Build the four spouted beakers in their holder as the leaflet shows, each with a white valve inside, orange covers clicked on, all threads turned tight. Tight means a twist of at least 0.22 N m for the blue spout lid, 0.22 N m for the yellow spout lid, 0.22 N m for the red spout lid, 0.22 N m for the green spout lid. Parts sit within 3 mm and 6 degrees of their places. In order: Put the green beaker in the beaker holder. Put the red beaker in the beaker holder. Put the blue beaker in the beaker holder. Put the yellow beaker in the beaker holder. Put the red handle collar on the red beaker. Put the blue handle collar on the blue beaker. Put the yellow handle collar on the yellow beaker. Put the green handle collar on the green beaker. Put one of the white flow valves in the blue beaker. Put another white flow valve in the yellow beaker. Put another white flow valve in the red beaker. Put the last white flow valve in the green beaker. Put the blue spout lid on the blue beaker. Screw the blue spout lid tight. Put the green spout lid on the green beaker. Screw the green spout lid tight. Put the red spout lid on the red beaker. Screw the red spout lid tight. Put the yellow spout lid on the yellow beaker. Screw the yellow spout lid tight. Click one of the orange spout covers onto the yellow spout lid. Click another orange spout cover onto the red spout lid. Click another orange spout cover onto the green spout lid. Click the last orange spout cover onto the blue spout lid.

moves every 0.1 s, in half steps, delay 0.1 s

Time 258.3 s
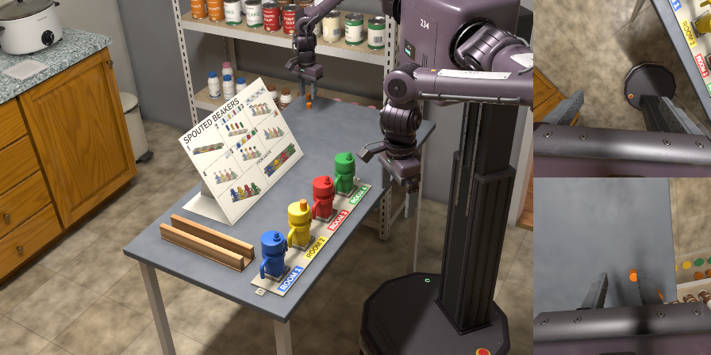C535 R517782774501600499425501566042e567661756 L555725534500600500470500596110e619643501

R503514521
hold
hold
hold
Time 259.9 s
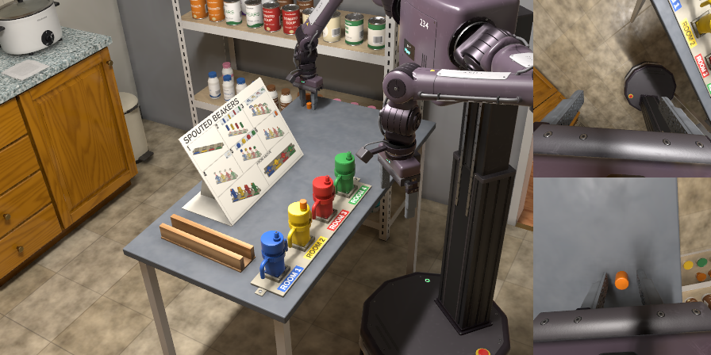C535 R517796777501600500425501566042e554664752 L555725534500600500470500596110e619643501

R502498498500500500467
hold
hold
hold
hold
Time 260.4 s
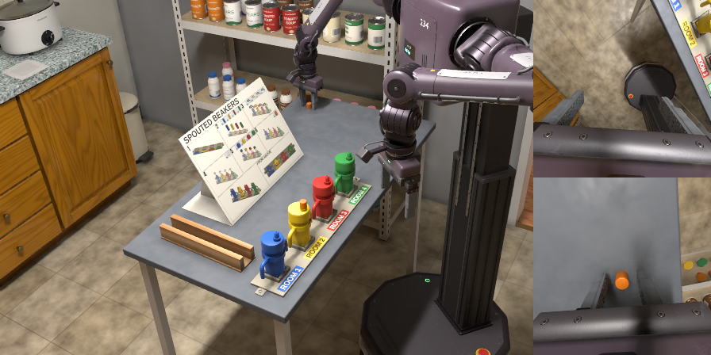C535 R517796777501600500425501566029e554664752 L555725534500600500470500596110e619643501

hold
hold
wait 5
R502498496
R503498494
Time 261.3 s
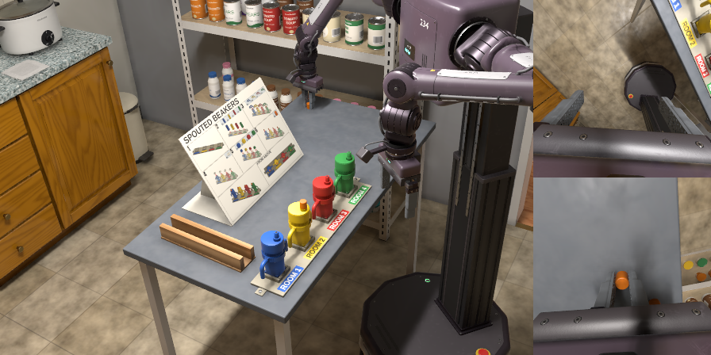C535 R517796777501600500425501566018e554664752 L555725534500600500470500596110e619643501

hold
hold
R502476498
R503450492500498500500
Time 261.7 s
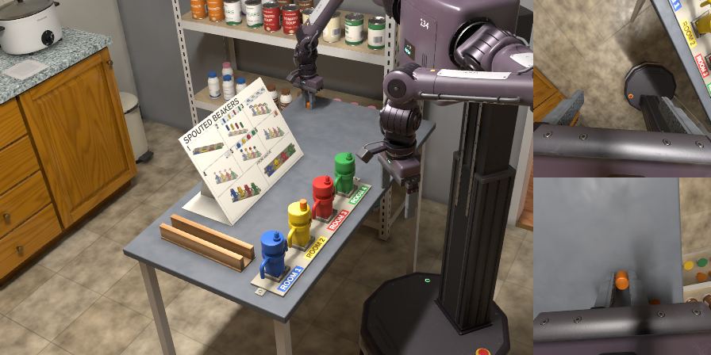C535 R517796776501600500425501566018e554664752 L555725534500600500470500596110e619643501

R500428468500494500500
R496418439500488500500
R491426412500482500500
R487444394500480500500
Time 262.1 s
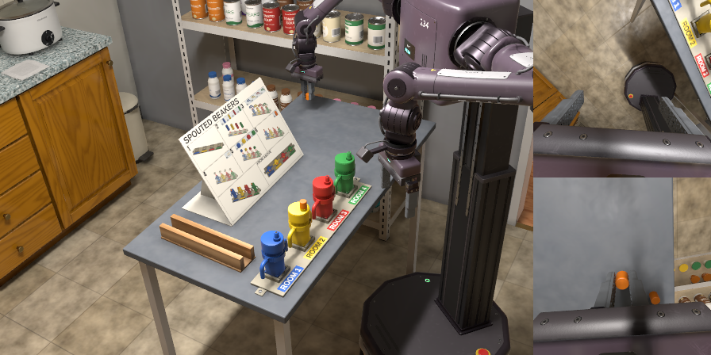C535 R516779765500600500420500560018e571659757 L556725534500600500470500596110e619643501

R484460383500478500500
R485470379500478498500
R485474379500476500500
R487474379498474500500
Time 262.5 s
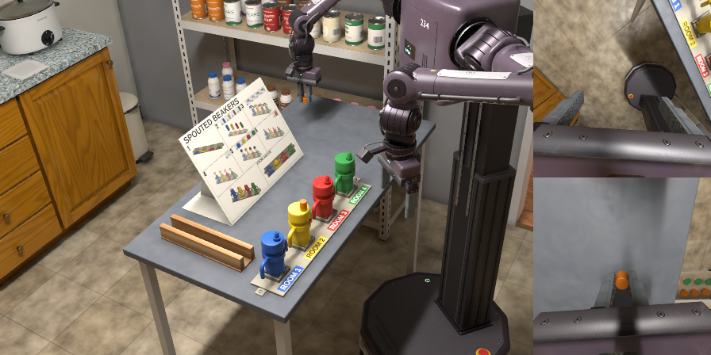C535 R512771739500600501411500545018e569658756 L555725534500600500470500596110e619643501

R487474379498474500500
R487474379500474500500
R487476381500472500500
R487476379500472500500
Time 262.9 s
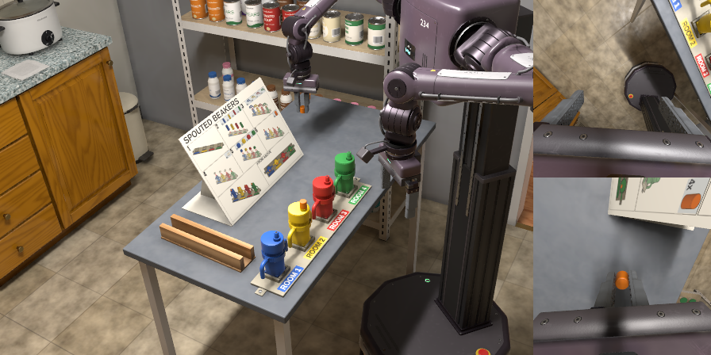C535 R508766712500600500403500525018e558660754 L555725534500600500470500596110e619643501

R491474380500472500500
R497472381500472500500e413512457
R501472381498472500500e410504446
R505474380498472500500e409502438
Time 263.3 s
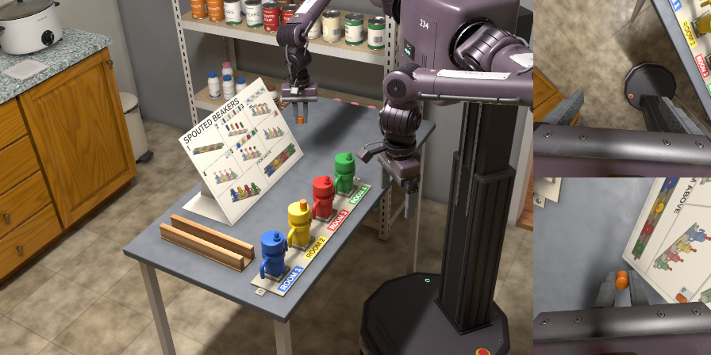C535 R507761689500600501400500507018e544663748 L555725534500600500470500596110e619643501

R509474380500472500500e409504426
R513472381500472500500e412504414
R517472381498474500500e417486405
R523472382498474500500e421460391 Le496500499
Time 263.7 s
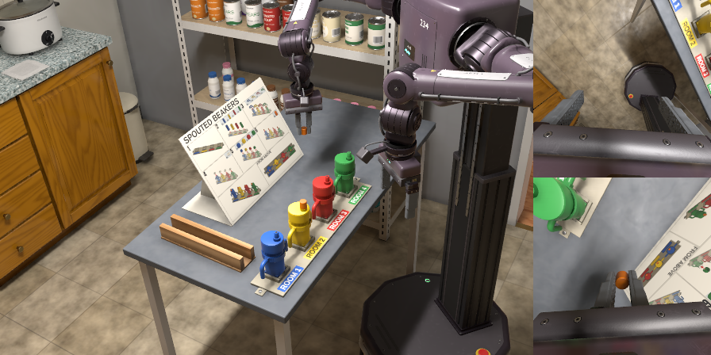C535 R509754659500600500401500483018e521662727 L555725534500600500470500596110e620643501

R527472382500474500500e430454382
R531472385500476500500e445452376
R533474385500478500500e459462376
R533476385500478500500e472468371
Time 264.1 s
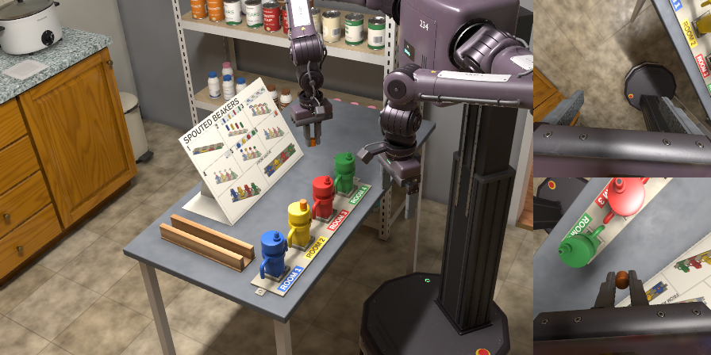C535 R515749633500600501406500465018e508652700 L555725534500600500470500596110e620644501

R534488387498480500500e486472371
R531502395498484500500e494492386
R521520428498488500500e500512419
R513528463498492500500
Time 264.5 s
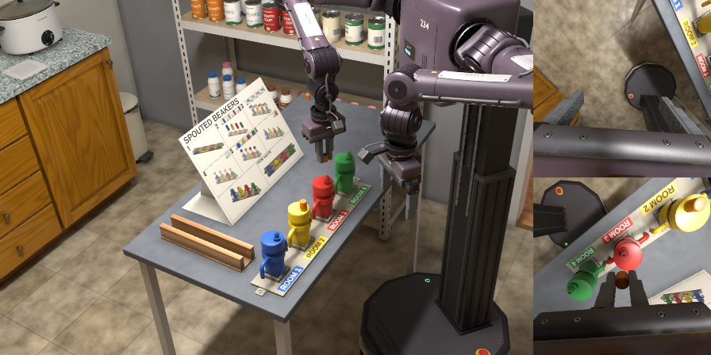C535 R521749611500600501411501454018e506649676 L556725533500600500470500595110e620643501

R505522491
R502506500
hold
hold
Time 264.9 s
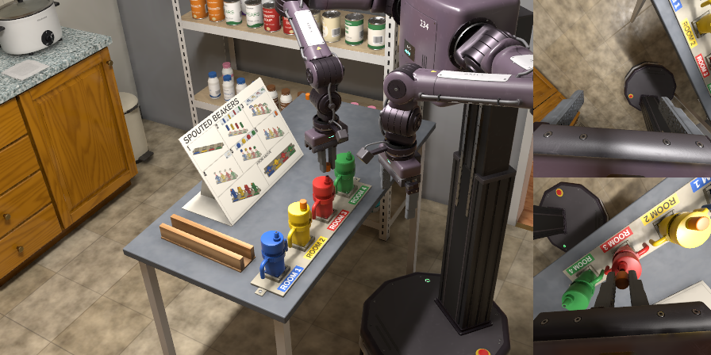C535 R522752609500600500412500453018e506651674 L555725534500600500470500596110e619643501

hold
hold
R501500504
R499500506
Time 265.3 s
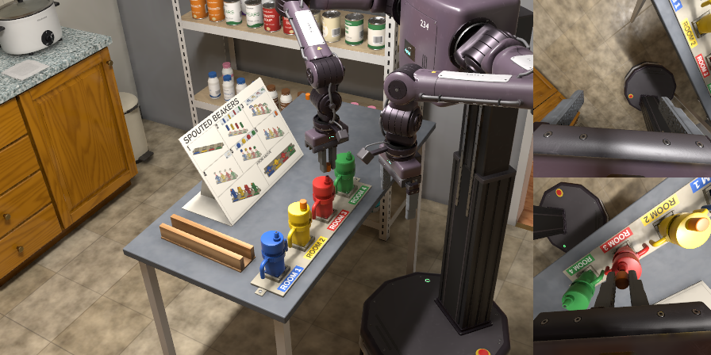C535 R522752609500600500412500453018e506651674 L555725533500600500470500595110e620643501

hold
R501498504
hold
hold
R502512502
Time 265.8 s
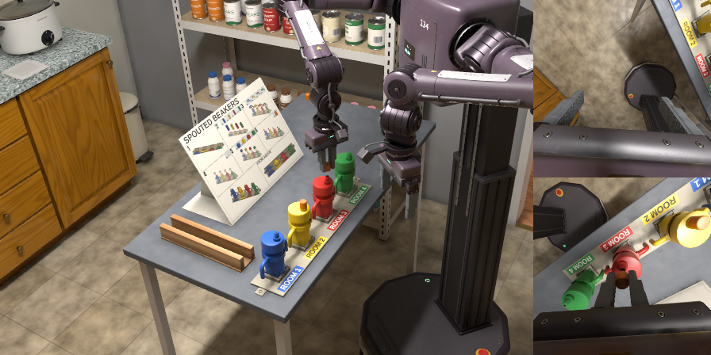C535 R521752609500600500412500453018e506651674 L555725534500600500470500596110e620643501

R502524502
R502526502
R502522502
R502520502
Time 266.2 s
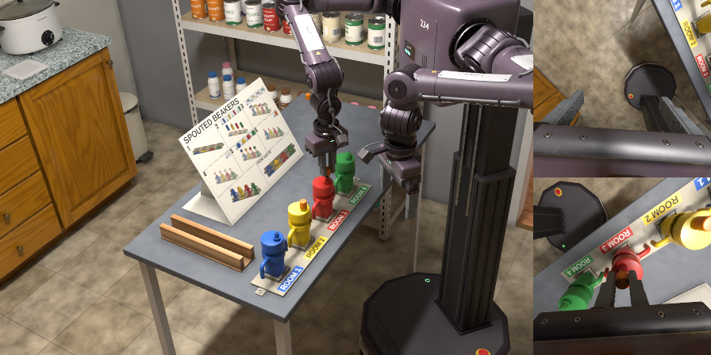C535 R521757609500600500412500453018e506654673 L555725534500600500470500596110e620643501

R502516502
R502508502
hold
hold
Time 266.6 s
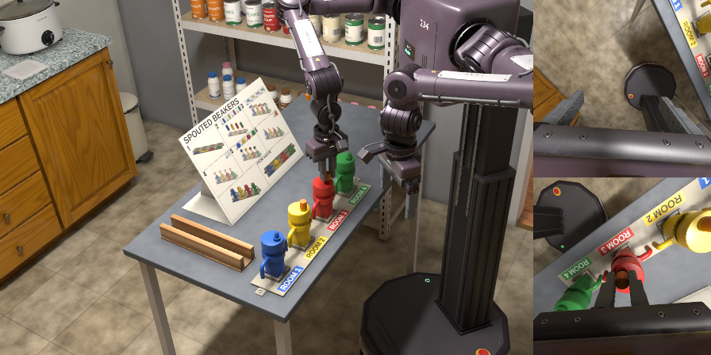C535 R522760609500600500412500453018e506656673 L555725534500600500470500596110e620643501

hold
hold
R501498504
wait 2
R501506504
R501514504
R502518502
R502516502
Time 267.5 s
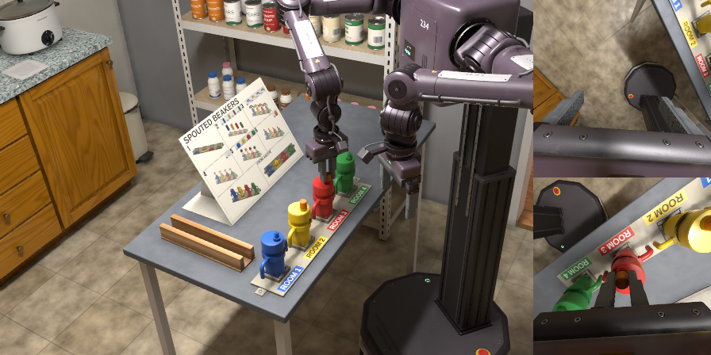C535 R522761609500600500412500453018e506657673 L556725534500600500470500596110e620643501

R501524504
R501530504
hold
hold
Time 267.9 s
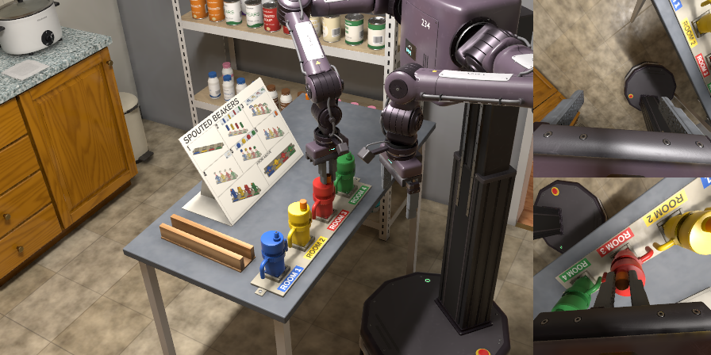C535 R522762609500600500412500453018e506658672 L556725534500600500470500596110e619643501

R501514506
R501504506
R501496504
R503486504
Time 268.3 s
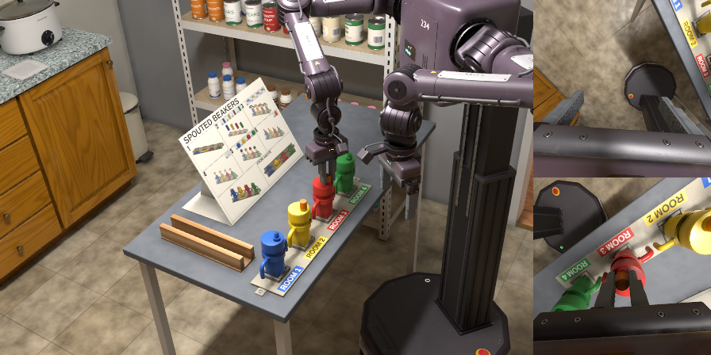C535 R521762609500600500412500453018e506658673 L555725533500600500470500596110e619643501

hold
R503492504
hold
hold
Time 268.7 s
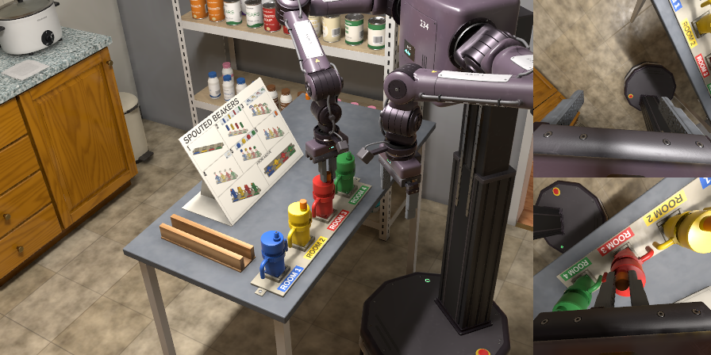C535 R522760609500600500412500452018e506657673 L556725534500600500470500596110e620643501

hold
R502504502
R502510502502500500514
R502508502
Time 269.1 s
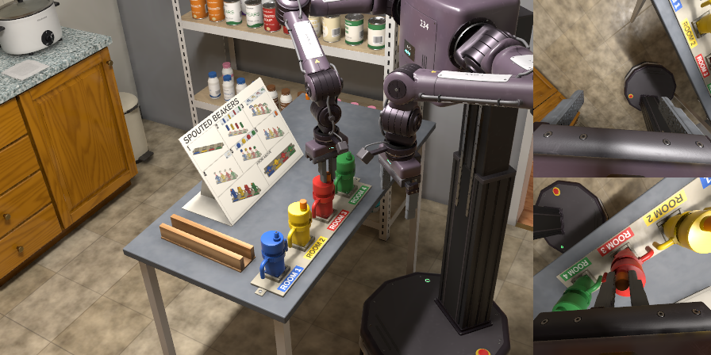C535 R522761609500600500412500452018e506657673 L555725534500600500470500596110e620643501

R501502504
hold
hold
hold
R502476502e500482502
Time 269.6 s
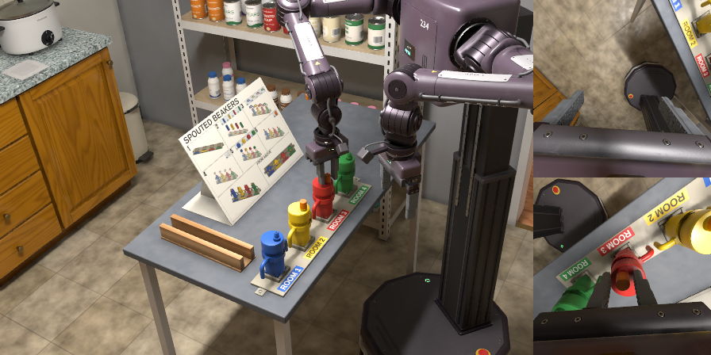C535 R522762610500600501412500453032e506658672 L555725534500600500470500596110e620643501

R501454506500500500510e498468512
R492444533e499464538
R484448566500498500500e499464574
R476474598e504474597
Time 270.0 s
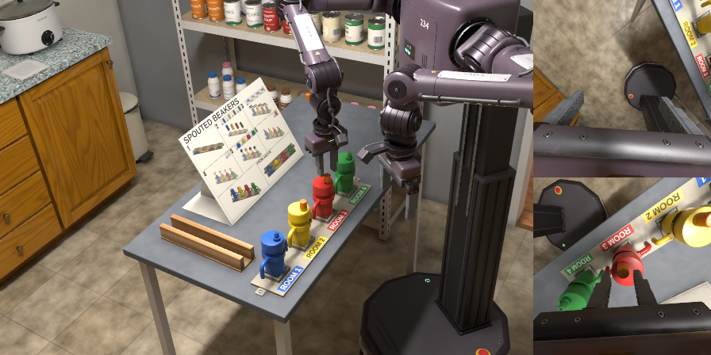C535 R520753614500600501412500452032e506650681 L556726533500600500470500596110e620644501

R471502615 Le498492500
R469520621
R469522619500498500500
R473524620
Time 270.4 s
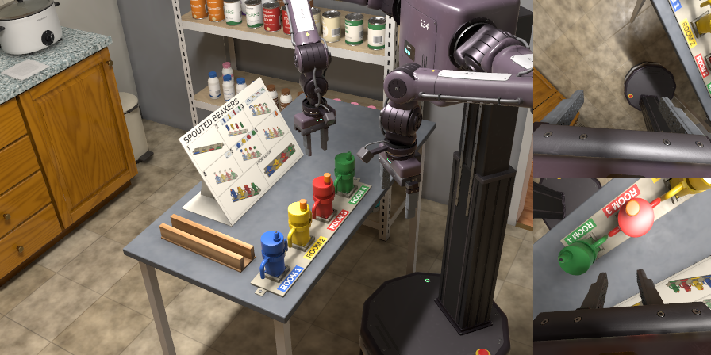C535 R513753639500600500412500452042e510649706 L555725534500600500470500596110e620643501

R477524618500498500500e550526615
R481524621e562534613
R484524623500498500500e575534608
R488522624
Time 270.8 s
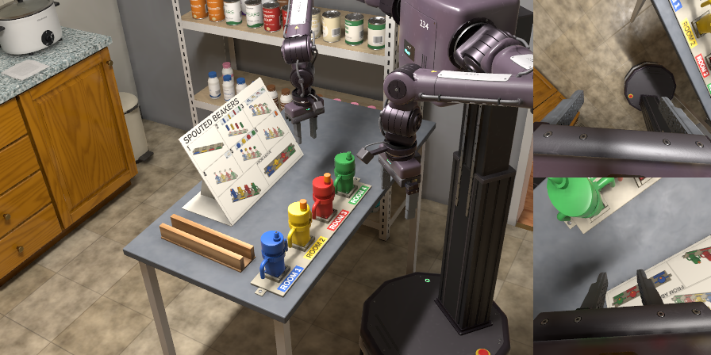C535 R508759665501600500413501450042e524656732 L555725534500600500470500596110e620643501

R492522624
R499522623502498502500
R503520623
R507520622500498500500
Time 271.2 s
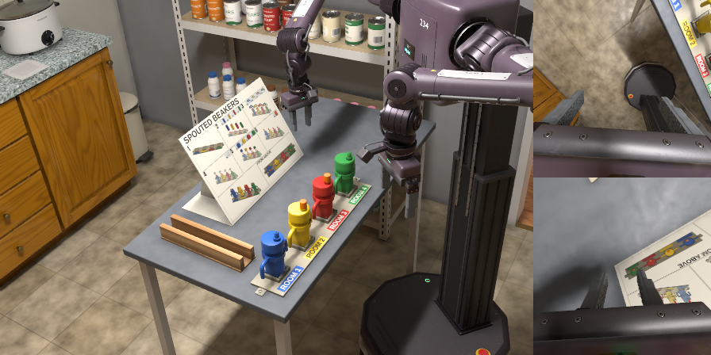C535 R507764692500600500414500449042e545660748 L555725534500600500470500596110e620643501

R509520622500496500500
R513520623
R515520621
R515518621502498500500
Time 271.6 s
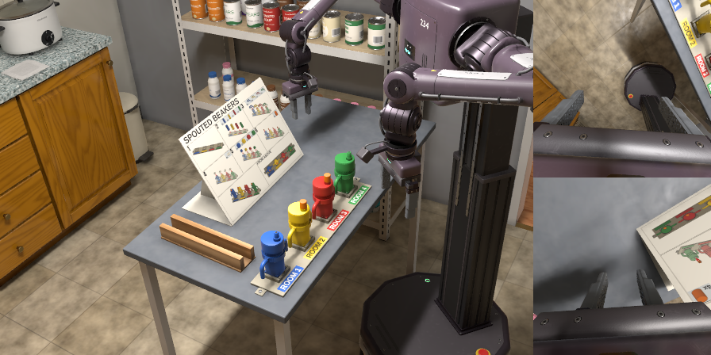C535 R509769719500600500415500448042e564662755 L555725534500600500470500596110e619643501

R515518621
R513518619500498500500
R513520621
R515520621500498500500e514502500
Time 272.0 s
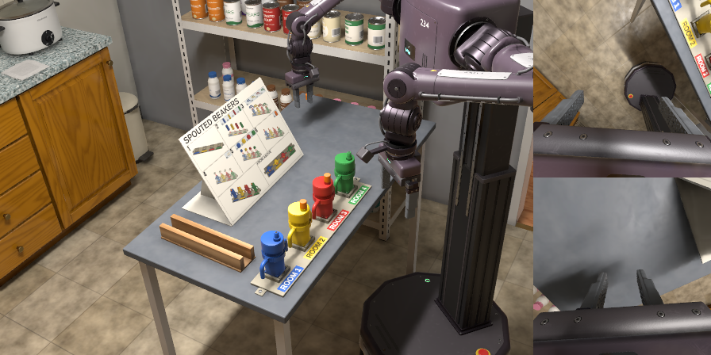C535 R512773746501600500415500447042e572661757 L555725534500600500470500596110e619643501

R515518621
R513518619502498502500
R515520619
R515520619e448490493
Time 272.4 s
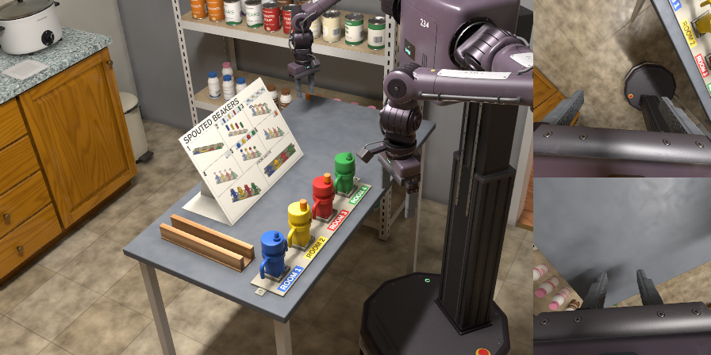C535 R514778773500600500416500446042e569662756 L555725534500600500470500596110e619643501

R512520610502498500500e433496488
R510524580
R506524549
R505514523
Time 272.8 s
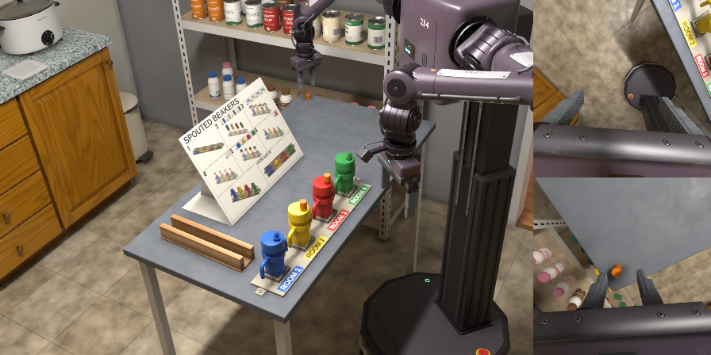C535 R516782793500600500417500445042e559662754 L555725534500600500470500596110e619642501

hold
hold
hold
hold
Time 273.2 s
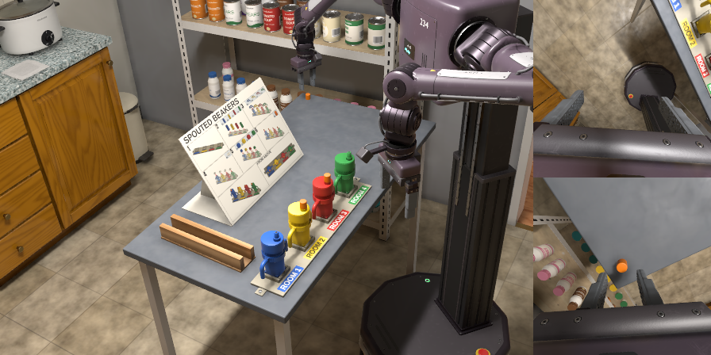C535 R517784796500600500417500445042e556663753 L555725534500600500470500596110e619643501

hold
R502498496
R503498494
hold
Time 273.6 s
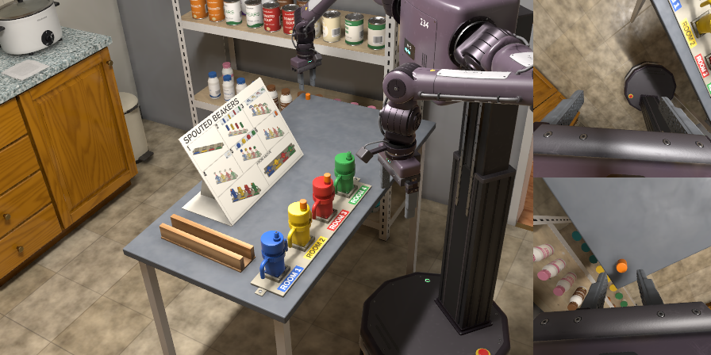C535 R517785795500600501417501445042e557663753 L555725534500600500470500596110e619642501

hold
hold
hold
R502522500
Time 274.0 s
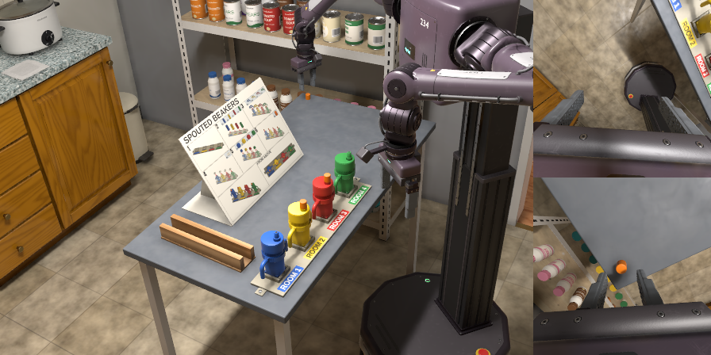C535 R517785795500600501417500445042e557663753 L555725534500600500470500596110e619643501

R504546502
R502550500
R502540498e475536487
R504522499e491522493
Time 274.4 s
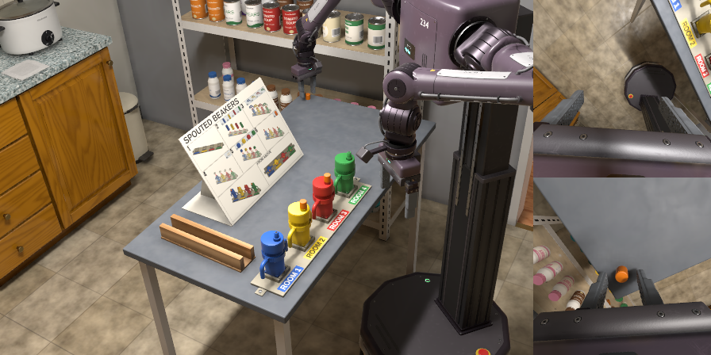C535 R517795795500600500417501445042e549669750 L555725534500600500470500596110e619643501

R506506499e498508498
Re500502500
R502498498500500500467
hold
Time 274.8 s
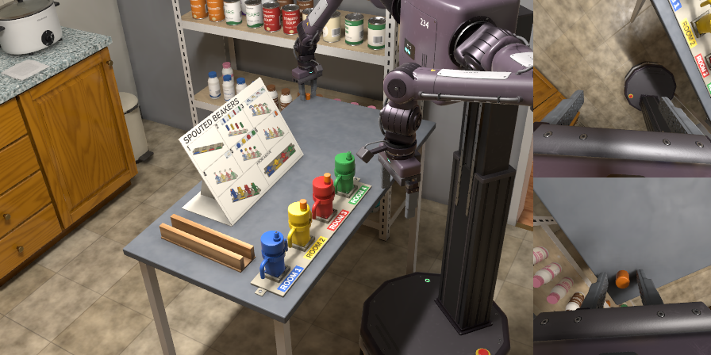C535 R517796795500600501417501445042e549670749 L555725534500600500470500596110e619643501

hold
hold
hold
hold
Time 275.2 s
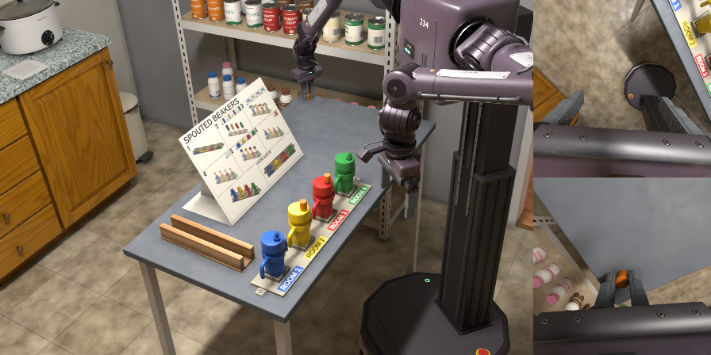C535 R517796795500600500417501445018e549670749 L555725534500600500470500596110e619642501

hold
hold
R502476498
R501452492500496500500
R500432468500484500500
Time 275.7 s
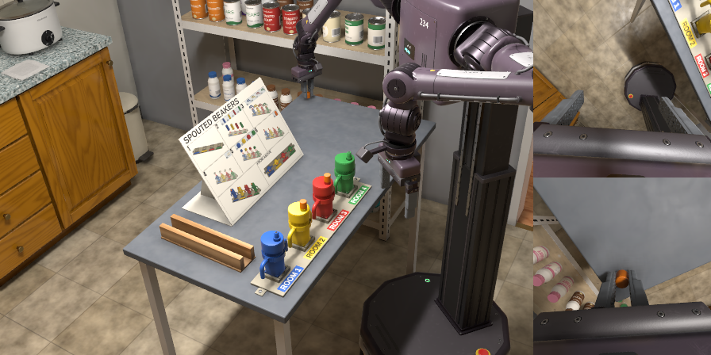C535 R517791795500600501417501444018e552666751 L555725534500600500470500596110e619642501

R498424435500468500500
R497432409498458500500e568458521 Le498498500
R495448393498452500500
R492462386500448498500
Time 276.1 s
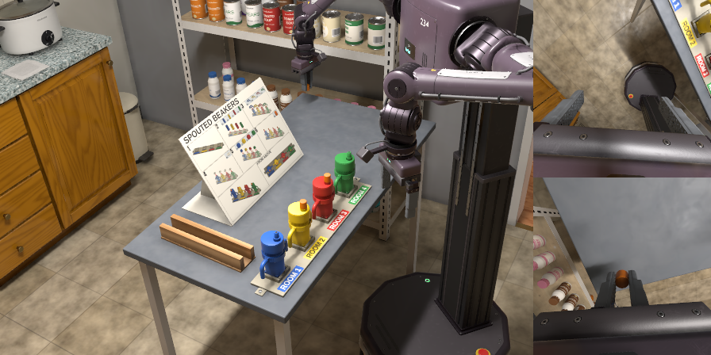C535 R516778780500600501433500425018e565658756 L556725534500600500470500596110e619643501

R490472386500446500500
R492476386498442500500
R494478386498440500500
R494478386500440500500
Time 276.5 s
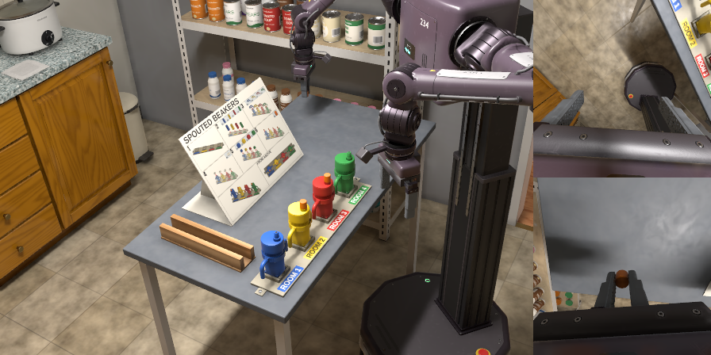C535 R513772755500600500471500404018e570654756 L555725534500600500470500596110e619642501

R494478388500438500500
R494476390500438500500
R492478390500436500500
R492478390500436500500
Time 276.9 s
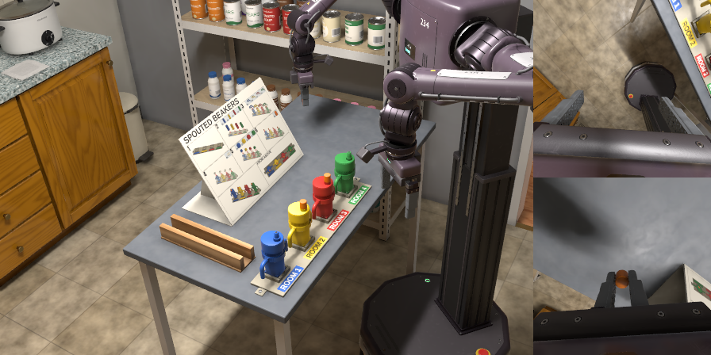C535 R511767728499600501524501403018e566655756 L555725534500600500470500596110e619642501

R494478390498436500500
R494478390498434500500
R493478392500434500500
R495478393500436500500
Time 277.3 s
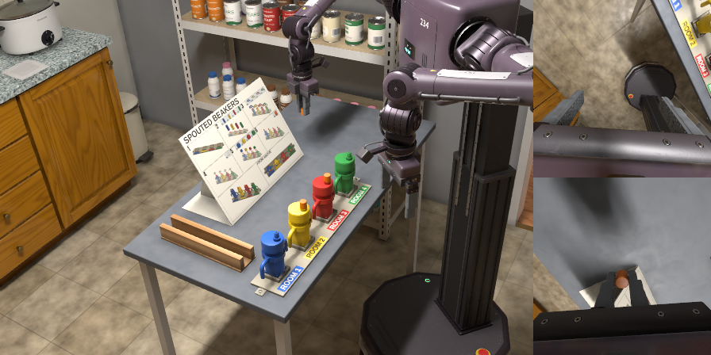C535 R509762704499600500568501427018e555660753 L555725534500600500470500596110e619643501

R496478391500436500500e420528464
R500476389500436500500
R506474392500438500500
R520474392500438498500e417514439
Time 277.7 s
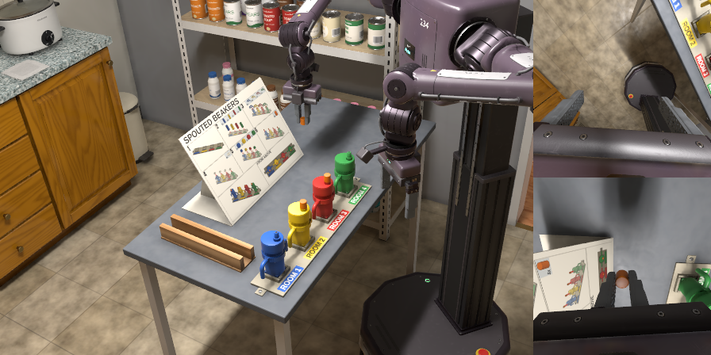C535 R509757679500600500595500468018e538666743 L555725534500600500470500596110e619643501

R526472392500440500500e414492429
R539470396500442500500e415468421
R555470402498444500500e424454414
R571470414498446500500e435442407
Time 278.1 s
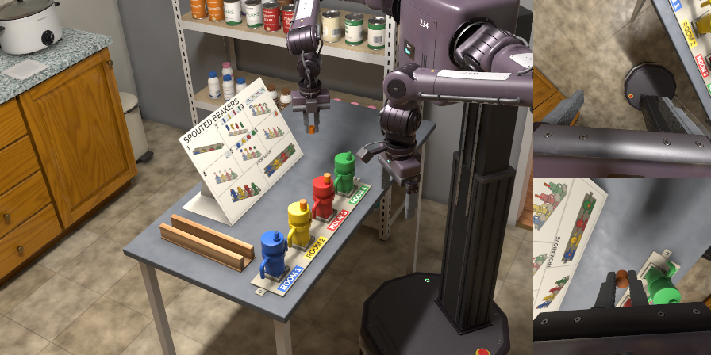C535 R515752659500600500600500508018e524663731 L555725534500600500470500596110e619643501

R584472424500448500500e441432394
R589482433500452500500e451454391
R586496440500458498500e463488395
R562516457498470498500
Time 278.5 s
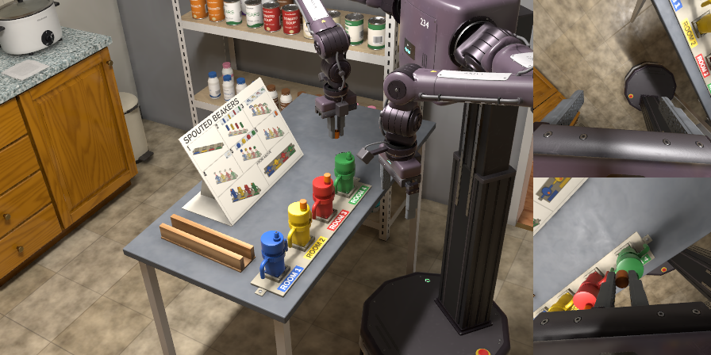C535 R535747641499600500588500548018e509651703 L556725534500600500470500596110e619643501

R535530478498482498500
R513522494498492500500
R504506501
hold
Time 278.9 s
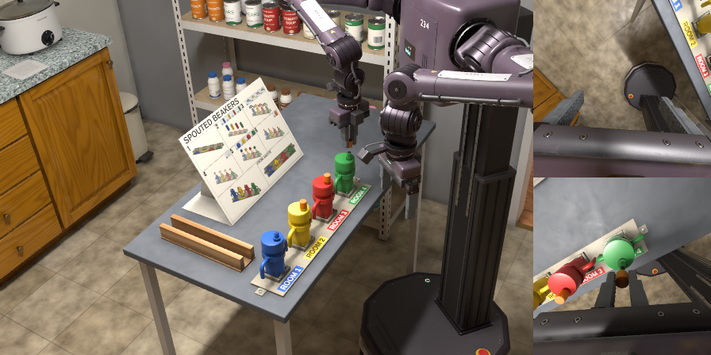C535 R540752637500600499584500555018e507654697 L555725534500600500470500596110e619643501

R502498502500500500500
R502502502
R501512504
R499522506
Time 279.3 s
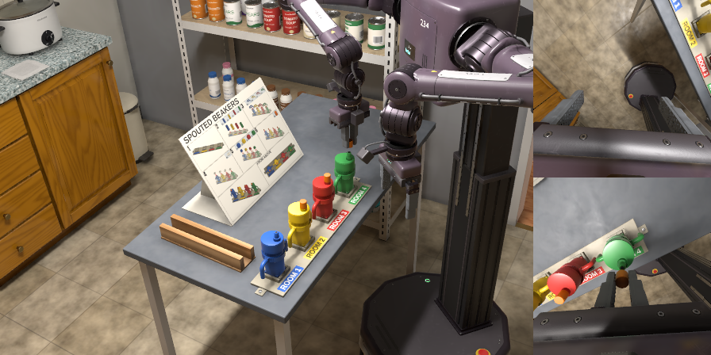C535 R540753637500600500583500555018e507655697 L556725534500600500470500596110e620643501

R499526506
R501524506
R501520504
R502516502
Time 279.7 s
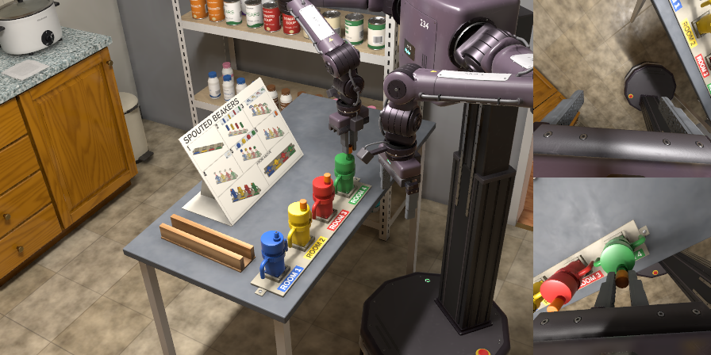C535 R540758638500600500583500555018e507658697 L555725534500600500470500596110e619643501

R502510500
hold
hold
R501498504
R501500504
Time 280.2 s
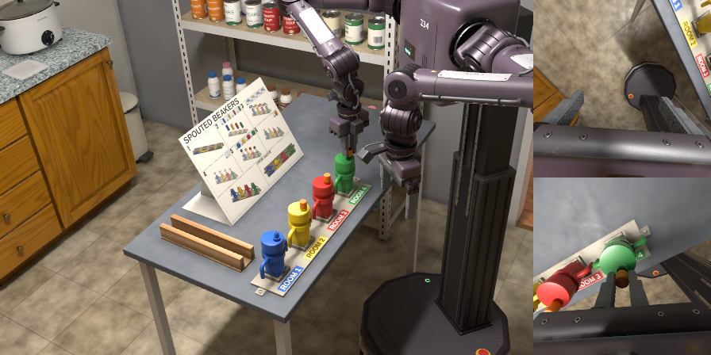C535 R540759638500600500583500555018e507659696 L555725534500600500470500596110e620643501

R502506502
R502512502
R502516502
R502516502
